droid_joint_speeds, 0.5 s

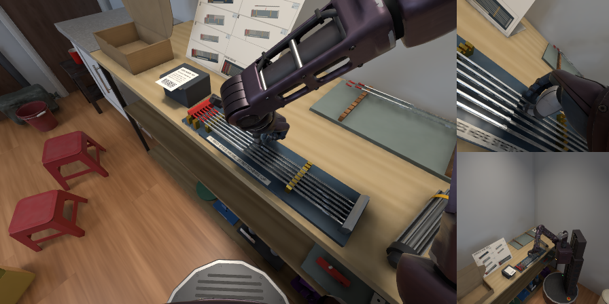R joints 134 11 -134 121 89 -73 143, 443 -75 793, 1 -1 -100, 69 -72 2, 15, tips 13 25 104, 20 53 106, 6 53 105, -8 34 55, -18 33 50. Torso joints 432. Base. Head 2 52. Camera 126 2 1146, 62 2 -79, 4 -100 0

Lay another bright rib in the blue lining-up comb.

[0.23, 0.24, -0.09, -0.04, 0.07, 0.08, -0.29, 0.82, 0.000, 0.000, 0.000, 0.000, 0.000, 0.000, 0.000, 0.000, 0.000, 0.000, -0.002, 0.003, 0.000, 0.000, 0.000, -0.002, 0.000, 0.000, 0.000, 0.00, 0.00]
